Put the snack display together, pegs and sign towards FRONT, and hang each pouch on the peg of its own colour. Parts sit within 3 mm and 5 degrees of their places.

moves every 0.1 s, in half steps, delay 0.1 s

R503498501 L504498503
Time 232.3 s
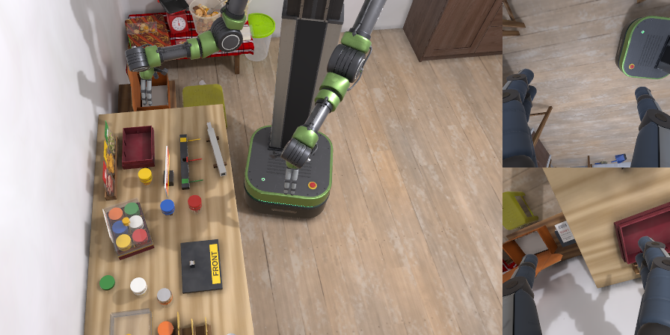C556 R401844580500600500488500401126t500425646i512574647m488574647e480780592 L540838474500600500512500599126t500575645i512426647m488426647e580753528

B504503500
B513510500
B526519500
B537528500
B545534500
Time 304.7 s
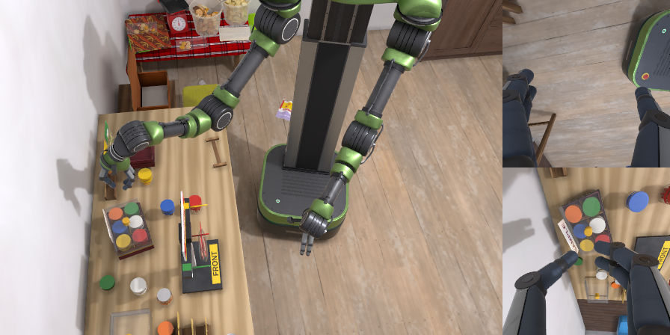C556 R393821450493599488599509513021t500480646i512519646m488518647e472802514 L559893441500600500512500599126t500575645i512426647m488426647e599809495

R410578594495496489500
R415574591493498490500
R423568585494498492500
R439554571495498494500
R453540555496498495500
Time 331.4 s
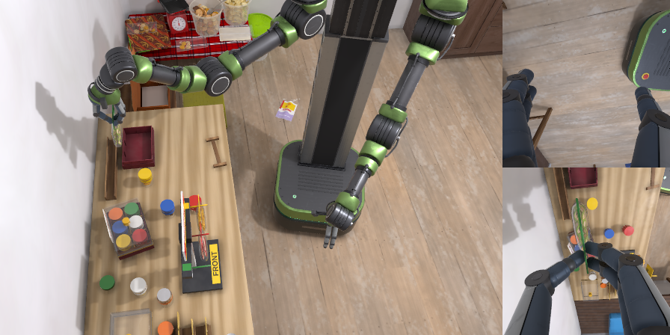C556 R397774477499600501599500515000t500491645i512505647m488506646e474767520 L584893446500600500512500599126t500575645i512426647m488426647e624809499

B553551501
B551549500
B548547501
B545543500
B540539501
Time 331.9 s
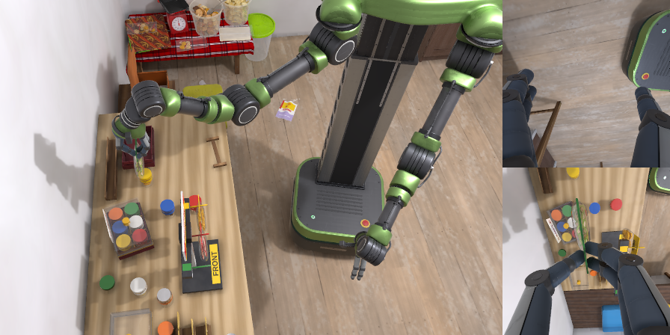C556 R420774447499600501599501515000t500491645i512505647m488506646e496767490 L607893416500600500512500599126t500575645i512426647m488426647e646809470

B535534500
B530529500
B524523500
B517516500
B510510500
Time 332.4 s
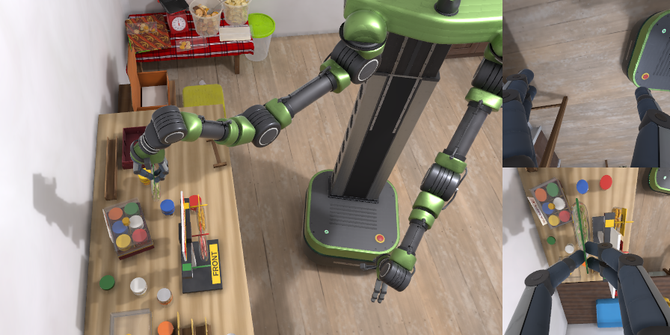C556 R434774427499600501599501515000t500491645i512505647m488506646e510767471 L621893397500600500512500599126t500575645i512426647m488426647e660809450

hold
hold
hold
hold
hold
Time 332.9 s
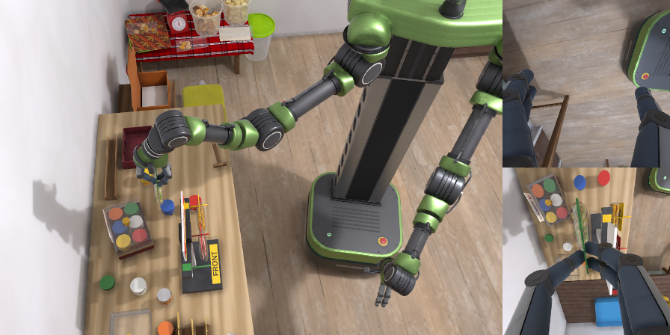C556 R436774425499600501599500515000t500491645i512505647m488506646e513767468 L623893394500600500512500599126t500575645i512426647m488426647e663809448

R515486486
R524472475499502503500
R539452457
R554438441498502505500
R571430426498502505500
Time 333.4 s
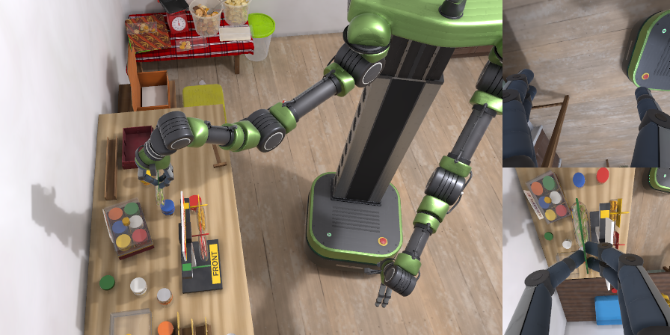C556 R438772422499600501599501514000t500491645i512505647m488506646e514765466 L623893394500600500512500599126t500575645i512426647m488426647e663809447

R585426418499504507500
R598430413
R607440414499504503500
R615452416500504500500
R621464418
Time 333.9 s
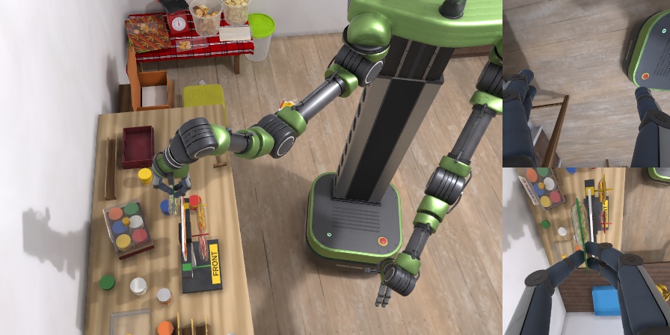C556 R454759406495600500599505512000t500491645i512505647m488506646e521759455 L623893394500600500512500599126t500575645i512426647m488426647e663809447

R624472421
R627478422499504498500
R630480425
R631484427502504499500
R628498428
